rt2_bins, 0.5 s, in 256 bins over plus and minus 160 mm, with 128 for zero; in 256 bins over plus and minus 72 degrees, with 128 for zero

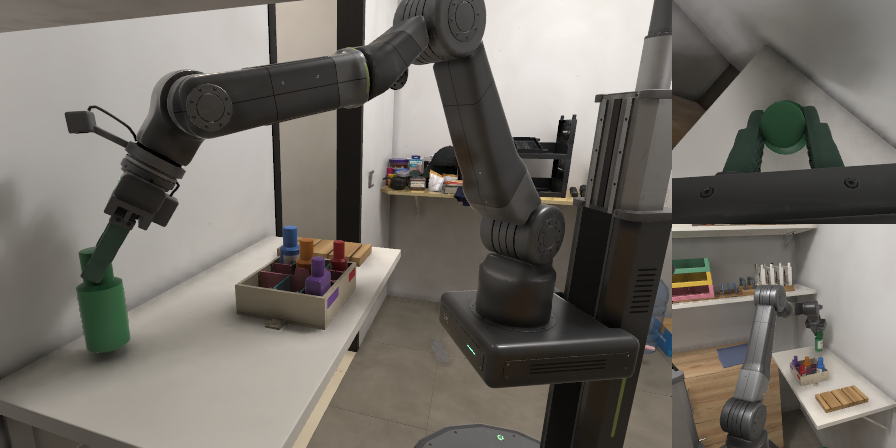R 753 235 120, 51 18 -84, 33 -95 0, 30. Camera 517 708 284, -11 -96 -25, -99 11 0

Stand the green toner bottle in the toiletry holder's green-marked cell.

0 76 99 164 128 127 126 255
